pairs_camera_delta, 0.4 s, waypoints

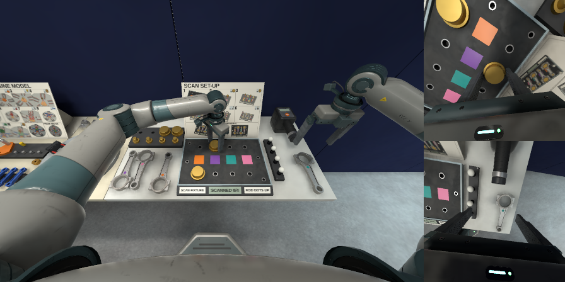R 417 2 582, 0 64 77, 100 0 0, 128. L 17 17 738, 1 64 77, -64 -58 50, 67. Base. Head 0 50. Camera 602, 0 -64 -77

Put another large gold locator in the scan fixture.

R: position x=-1 y=+0 z=+1 rotation rx=+0.0 ry=+0.0 rz=+0.0 | L: position x=-10 y=-26 z=-31 rotation rx=-0.1 ry=-0.2 rz=+0.2 grip=-1 | base forward=+0 left=+0 turn_left=+0.0 | head pan=-0.2 tilt=+0.0
